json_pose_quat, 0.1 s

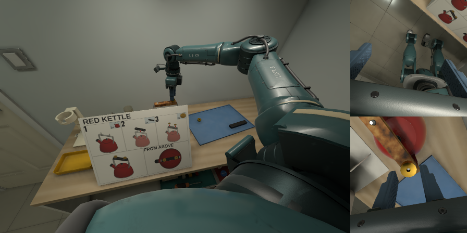R 549 -341 214, 1 1 -100, 71 -71 0, 35. L 357 215 499, 0 0 -100, 0 -100 0, 110. Base. Head -34 43. Camera 98 -47 565, 60 -41 -68, -57 -82 0
{"right": {"position": [0.549, -0.341, 0.214], "rotation": [0.001, -0.924, -0.382, -0.004], "gripper": 0.035}, "left": {"position": [0.357, 0.215, 0.499], "rotation": [0.000, 1.000, 0.001, 0.001], "gripper": 0.110}, "base": [0.000, 0.000, 0.000], "head": [-0.601, 0.750]}

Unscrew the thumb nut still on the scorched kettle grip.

{"right": {"position": [0.549, -0.341, 0.203], "rotation": [0.000, -0.924, -0.383, -0.005]}}
